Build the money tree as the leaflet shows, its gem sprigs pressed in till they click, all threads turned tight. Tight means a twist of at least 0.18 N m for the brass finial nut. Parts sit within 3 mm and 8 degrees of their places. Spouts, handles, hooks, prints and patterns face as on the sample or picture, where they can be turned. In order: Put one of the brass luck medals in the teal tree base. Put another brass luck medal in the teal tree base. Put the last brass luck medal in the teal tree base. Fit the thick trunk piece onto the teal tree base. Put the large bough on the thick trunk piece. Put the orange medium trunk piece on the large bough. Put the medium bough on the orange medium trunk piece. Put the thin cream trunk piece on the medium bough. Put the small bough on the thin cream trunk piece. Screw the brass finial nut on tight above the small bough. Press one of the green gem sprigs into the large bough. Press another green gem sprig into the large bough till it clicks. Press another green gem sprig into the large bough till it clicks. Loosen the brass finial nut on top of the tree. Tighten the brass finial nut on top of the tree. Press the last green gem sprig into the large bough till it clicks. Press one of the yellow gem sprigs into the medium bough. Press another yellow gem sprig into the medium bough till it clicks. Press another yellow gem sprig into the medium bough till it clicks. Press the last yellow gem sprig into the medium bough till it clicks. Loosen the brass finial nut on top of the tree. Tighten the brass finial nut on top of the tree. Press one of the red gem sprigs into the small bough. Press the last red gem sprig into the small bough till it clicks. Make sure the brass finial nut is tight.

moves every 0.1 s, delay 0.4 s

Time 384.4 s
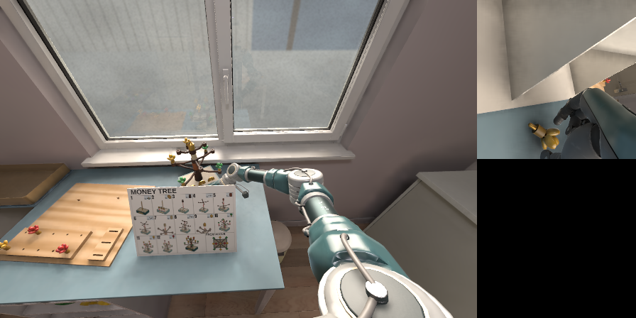C540 R463671369464589528429493430024t515520625i515574625m506543574r490540566l479539559e549594324 E470540

R499499499500499500500t500506500i500496500
R499499500500497500500
R499498500t500506500i500496500
Rt500505500i500496500
Rt500505500i500496500
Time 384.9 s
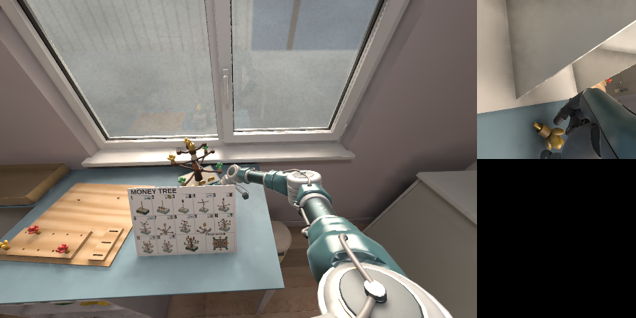C540 R463673369464589528429493430024t515520625i515574625m506543574r490540566l479539559e548595324 E470540

Rt500505500i500496500
Rt500501500i500499500
Rt500505499i500495499m500500499r500500499l500500499
Rt501505498i501494498m500500497r500500497l500500497
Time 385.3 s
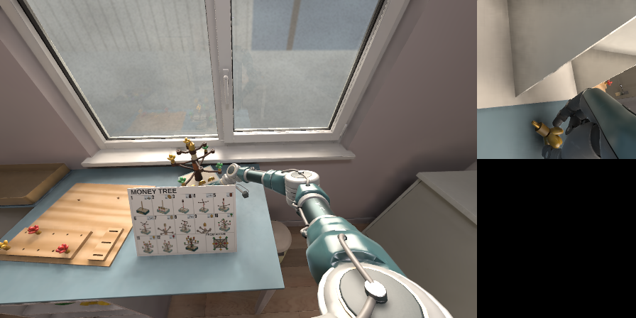C540 R463673369463589527431493428014t515527625i515569625m506543574r490540566l479539559e547595324 E470540

Rt501507498i501492498l501500497
Rt501507498m500500497r500500497
R500494498t500508498i500493499m500500497r500500497l501501498
R502488498500501501500m500500497l500500498
R508485499499503501500m500500497r500500497l500500498
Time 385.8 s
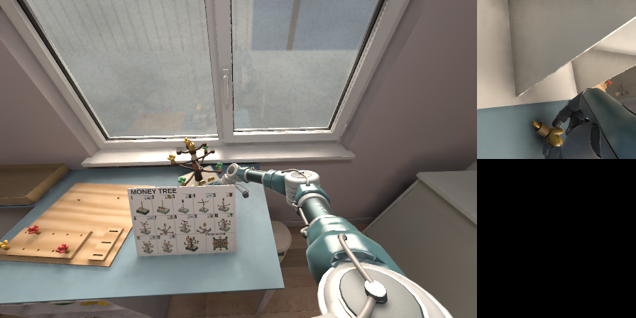C540 R463673370463589527431493428012t515529625i515568625m506543573r490540565l479539558e547595324 E470540

R516487499499505500500i501492498m500500497r500500497l500500498
R526491498499508498500t500504499i500496499m500500497l500501498e527487498
R534495497499511497500t500504499i500496499m500500497r500501498l500501498e532486496
R529496497500511497500t499496502i499501502m500500508r499500507l500499506
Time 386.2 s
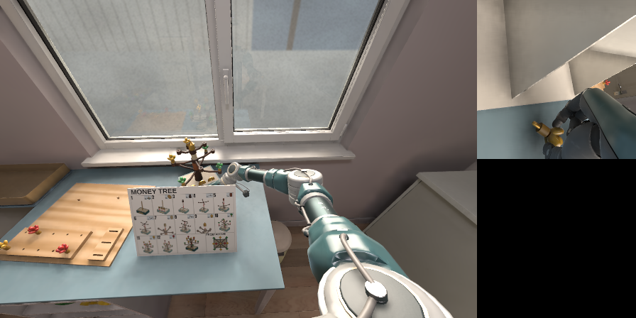C540 R464670369462589527430492429007t515532623i516564625m506543569r490540561l479539555e549594324 E470540

R514498496t500495502l500499507
Rt500498501i500501501r500500506l500499506
Rt500498501i500500501
Ri500499500
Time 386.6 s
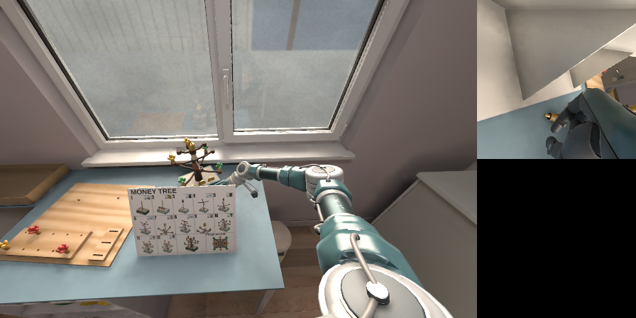C540 R476667369469590530421493439000t515538622i516559623m506543565r491541559l479540553e561589323 E470540

hold
R500499498i500500499
R494499497501497501500t500494500i499506500
R486500496502493502500t500492500i499509500
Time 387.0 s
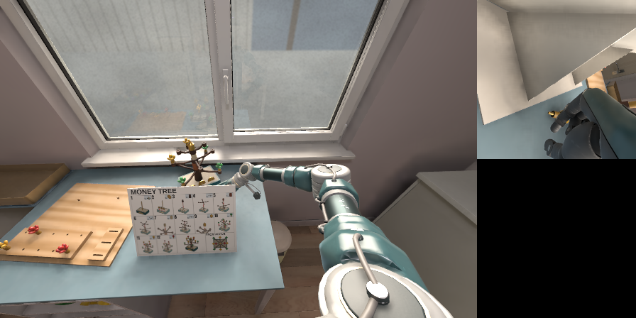C540 R478667369471590531419494441003t515534624i516561626m506543574r490540566l479539559e564588322 E470540

R481501495502490502500
R478500494503489503500
R477500494503488503500i500502500
R477501494503488503500
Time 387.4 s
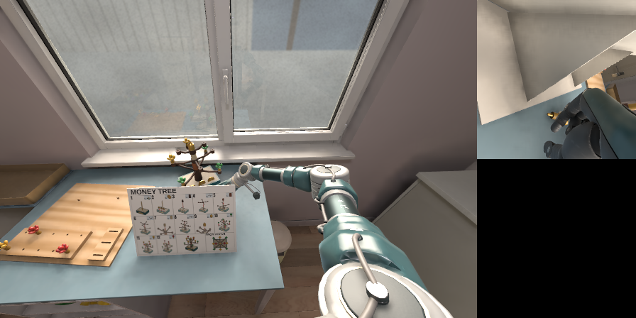C540 R476666369469590531421494439008t515530625i515563625m506543574r490540566l479539559e563588322 E470540

R478501494503489503500
R481501495502490503500
R488500496501493502500
R495499497
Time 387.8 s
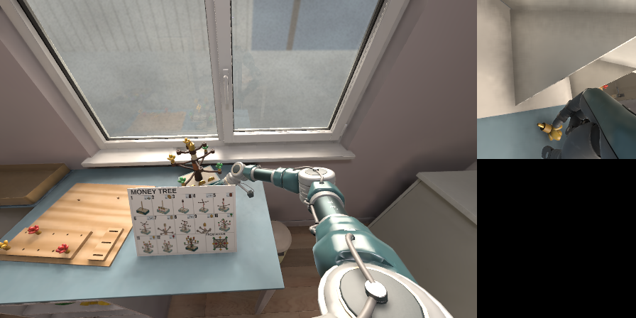C540 R466667367460587528433493426016t515525625i515569625m506543574r490540566l479539559e556592324 E470540

hold
hold
hold
hold
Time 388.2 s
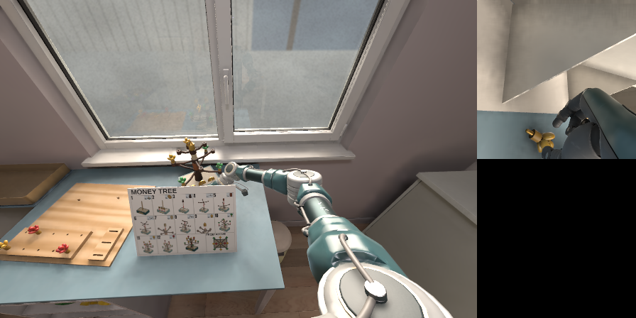C540 R460667365453585525443493418016t515525625i515569625m506543574r490540566l479539559e548595324 E470540

R500505499502497501500e494501501
R502510499502495501500
R502512498502496500500
R501511498
R500511498
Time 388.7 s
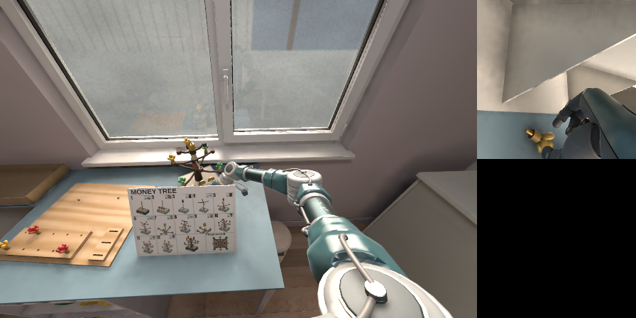C540 R459667365453585525443493418016t515525625i515569625m506543574r490540566l479539559e548595324 E470540

R500509498
R500505498
hold
hold
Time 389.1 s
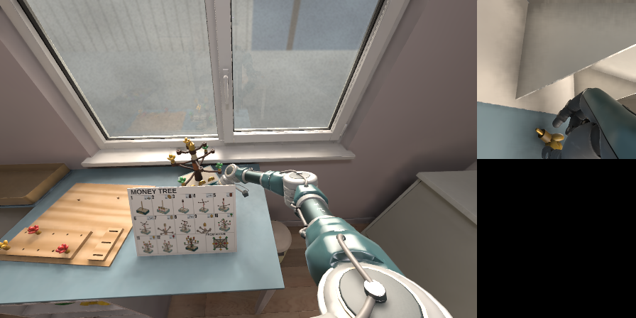C540 R460672365452584525448495415016t515525625i515569625m506543574r490540566l479539559e545597324 E470540

Rt501499500
Rt501504500i500497500
R501499499500499500500t501506500i500495500
R502499500500498500500i500495500
Rt500505500i500495500
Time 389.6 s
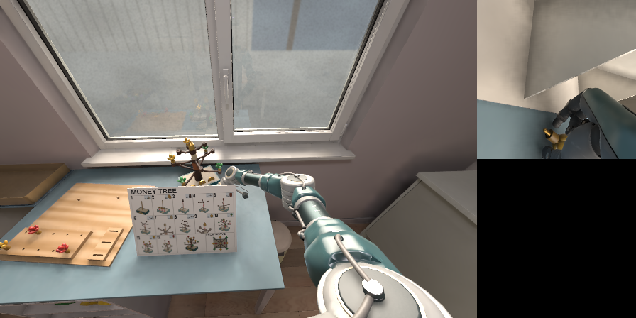C540 R460675365452584525448495415016t514525624i515569625m506543574r490540566l479539559e544598323 E470540

Rt500505500i500495500
R500499498t500505500i500495500
Rt500505500i500494500
Rt500503500i500496500
Rt501505498i501494498m500500499
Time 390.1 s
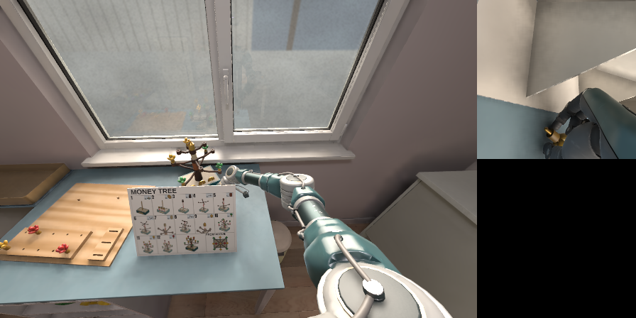C540 R461675366451584524449495414008t515530625i515564626m506543574r490540566l479539559e544598323 E470540

Rt502511496i502489496m500500497r500500497l501501498
Rt502515494i503486494
Ri502487495m500500497l501500497
Rt501515495i502486495m500500497r500500497l500500498
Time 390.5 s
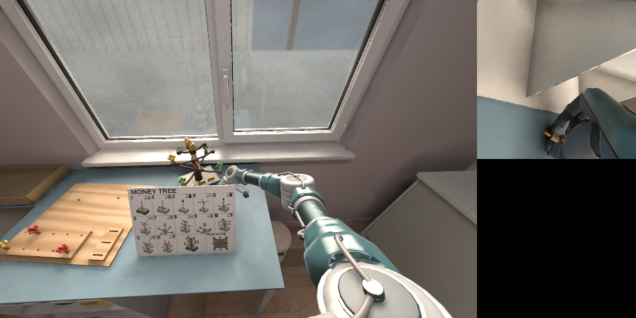C540 R461675366451584524449495414003t515534625i515560626m506543574r490540566l479539559e544598323 E470540

Rm500500497l500500498
R501495498499501500500m500500497r500500497l500500498
R501491498499502500500
R502489498499502500500m500500497r500500497l500501498
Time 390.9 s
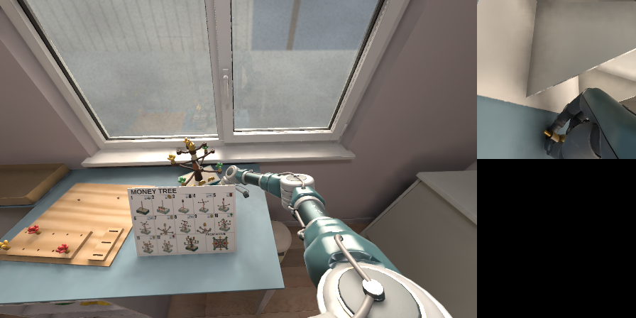C540 R461675366451584524449495414001t515535624i516559625m506543571r490540563l479540557e544598323 E470540

R502489498499502500500
Rm500500497r499501498l500501498
hold
Rm500501497r499501498l500501498
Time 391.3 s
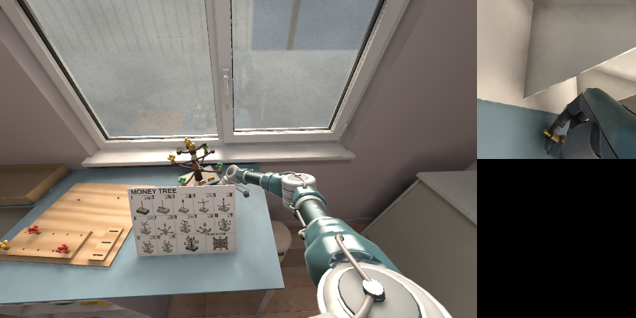C540 R461674365451584524448494415001t515535624i516559625m506544568r491540560l479539555e545598324 E470540

hold
R501498498500501499500
R509496499499505498500r500502499
R518495500499510498500
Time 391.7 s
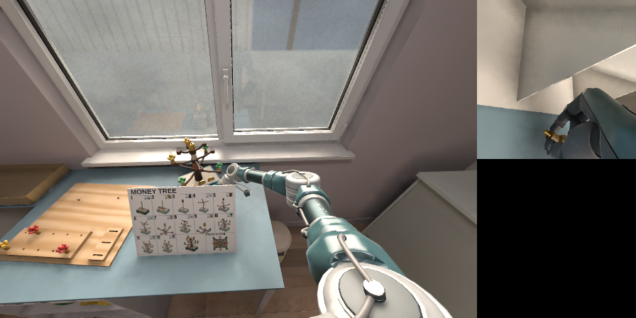C540 R462671365452584524446493416001t515535624i516559625m506544565r490541558l479541553e547596324 E470540

R525495499499514497500e531489497
R527494499499516496500e532486496
R526493499500517496500e531485495
R524495497501517496500e528484495
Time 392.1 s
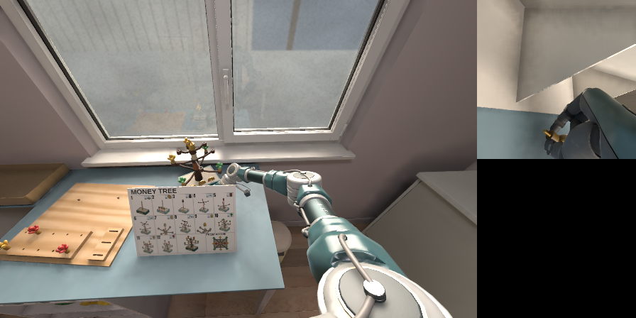C540 R463670365454585525444493418002t515535624i516559625m506545563r490542556l478541551e550595324 E470540

R522496496501517495500e524483496
R520496496501517495500
R517496497501515495500
R515497497501513495500
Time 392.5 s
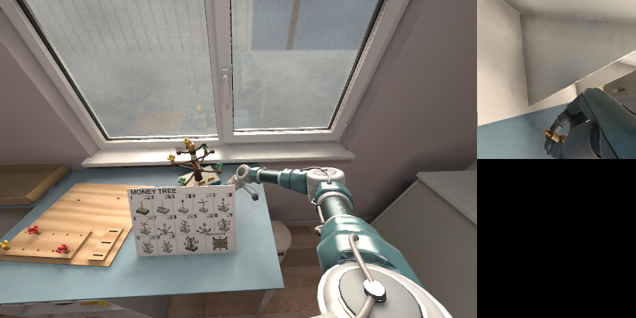C540 R475668366465588533426496433002t515535624i516559625m506545563r490543556l478541551e563590322 E470540

R512497496501512496500
R510498496501511497500
R510498496500510497500
R509498496500509497500
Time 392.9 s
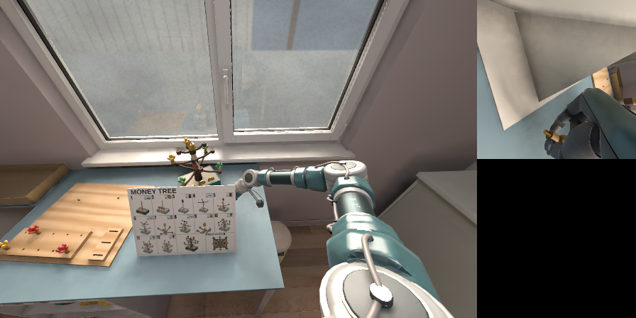C540 R484667366481589541412502453002t515535624i516559625m506545563r490543556l478541551e572582320 E470540

R508498497500508497500
R507499497500508498500e500490502
R508499496500508498500
R507499495500508498500
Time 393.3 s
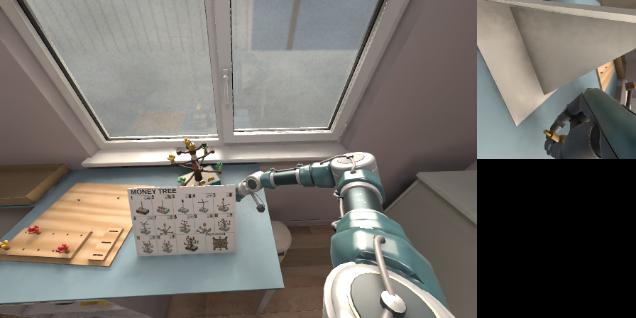C540 R490666365492590544405507468002t515535624i516559625m506545563r490543556l478541551e575576321 E470540

R508499495501509498500
R509500495501510499500
R511500495501512499500
R511500495501513499500
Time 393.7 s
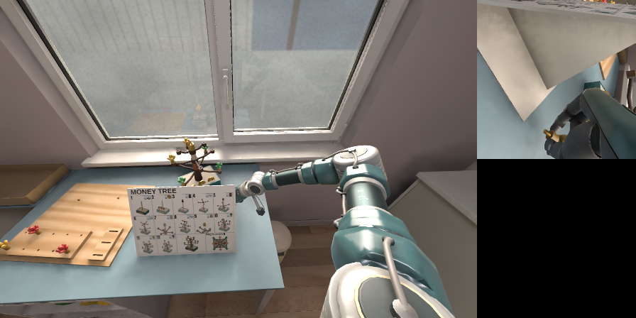C540 R494666364501590544403511480002t515535624i516559625m506545563r490543556l478541551e576571321 E470540

R511500495501513500500
R512501495501514501500
R513502494502514502500
R513502493503514502500
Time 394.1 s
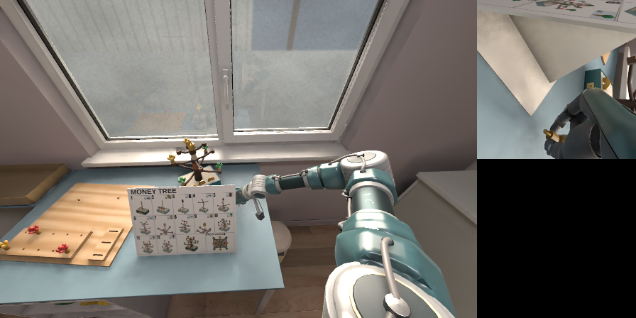C540 R498666363509589544401513495002t515535624i516559625m506545563r490543556l478541551e580574318 E470540

R512502493504514503500
R511502493505514504500
R510503492506515504500
R511504493506515504500
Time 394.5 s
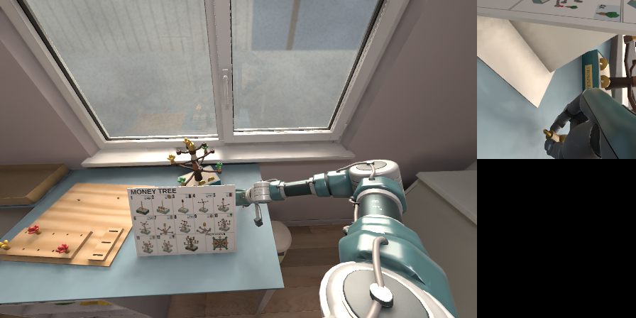C540 R504667362516589542402512513002t515535624i516559625m506545563r490543556l478541551e585577313 E470540

R511504493506514503500
R509505493506513503500
R506507495505509502500
R503509496503505501500
